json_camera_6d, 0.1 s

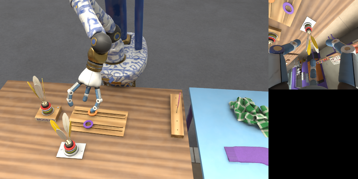R -203 56 840, -34 89 31, 6 35 -93, 80, tips 0 -48 146, 41 24 146, -42 24 146. Base. Camera 885, 1 -72 -69
{"arm": {"position": [-0.203, 0.056, 0.840], "rotation": [0.939, 0.295, 0.175, 0.064, 0.350, -0.934], "gripper": 0.080, "thumb": [0.000, -0.048, 0.146], "index": [0.041, 0.024, 0.146], "middle": [-0.042, 0.024, 0.146]}, "base": [0.000, 0.000, 0.000]}

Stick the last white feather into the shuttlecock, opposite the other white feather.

{"arm": {"position": [-0.192, 0.043, 0.855], "rotation": [0.905, 0.257, 0.338, 0.203, 0.435, -0.877], "gripper": 0.080, "thumb": [0.000, -0.048, 0.146], "index": [0.041, 0.024, 0.146], "middle": [-0.042, 0.024, 0.146]}, "base": [0.000, 0.000, 0.000]}
